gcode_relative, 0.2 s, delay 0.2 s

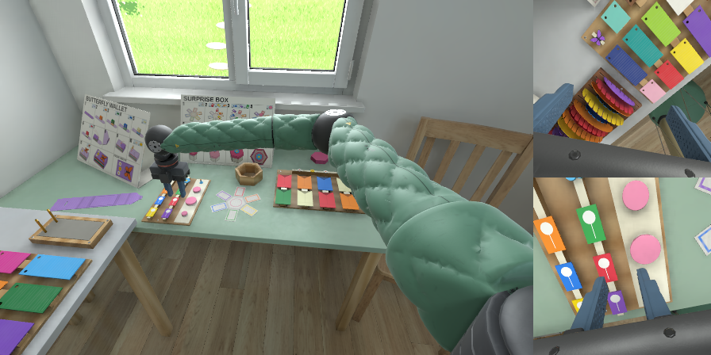R 857 -27 65, -1 -1 -100, -52 -85 1, 35. L 434 613 378, 0 0 -100, 0 -100 0, 110. Head -25 37. Camera 139 -32 624, 72 -34 -60, -43 -90 1

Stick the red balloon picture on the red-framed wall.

T1 G91 G1 X1.3 Y1.9 Z0.0
T2 G91 G1 X-0.5 Y-0.2 Z0.3
